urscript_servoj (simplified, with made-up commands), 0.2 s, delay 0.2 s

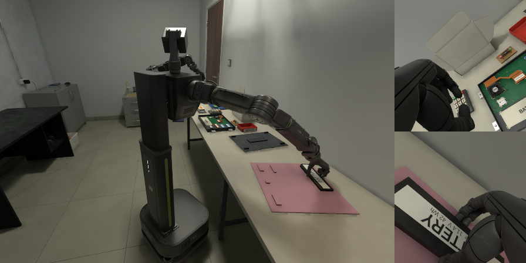R joints 67 90 -107 69 76 -20 43, 372 -709 20, 0 0 -100, 72 -69 0, 51, tips 13 5 105, 20 69 105, 5 69 105, -8 33 52, -17 33 47. L joints 101 71 -78 114 91 -74 20, 488 261 340, 0 0 -100, -90 43 0, 5, tips 15 -27 91, 15 -52 92, 5 -36 62, -8 -33 55, -17 -33 50. Torso joints 725. Base. Camera -553 -844 572, 62 67 -41, 74 -67 1
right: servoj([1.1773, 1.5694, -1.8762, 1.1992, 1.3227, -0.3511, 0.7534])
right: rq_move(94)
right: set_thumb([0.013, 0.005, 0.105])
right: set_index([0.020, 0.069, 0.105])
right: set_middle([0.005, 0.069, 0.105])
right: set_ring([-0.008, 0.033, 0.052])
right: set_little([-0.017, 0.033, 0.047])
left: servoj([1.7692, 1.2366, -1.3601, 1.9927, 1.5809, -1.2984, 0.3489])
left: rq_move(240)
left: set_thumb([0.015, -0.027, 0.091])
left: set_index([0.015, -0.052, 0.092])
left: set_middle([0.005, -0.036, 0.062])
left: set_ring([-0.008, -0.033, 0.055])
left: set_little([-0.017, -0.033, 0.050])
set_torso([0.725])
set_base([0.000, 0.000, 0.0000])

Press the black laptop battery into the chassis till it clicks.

right: servoj([1.2392, 1.6618, -1.7777, 1.2965, 1.3084, -0.4910, 0.6865])
right: rq_move(140)
right: set_thumb([0.014, 0.026, 0.103])
right: set_index([0.019, 0.058, 0.104])
right: set_middle([0.005, 0.059, 0.103])
right: set_ring([-0.008, 0.033, 0.049])
right: set_little([-0.017, 0.033, 0.044])
left: servoj([1.7691, 1.2378, -1.3600, 1.9935, 1.5812, -1.2981, 0.3486])
left: set_index([0.015, -0.051, 0.092])
set_base([0.000, 0.000, -0.0002])
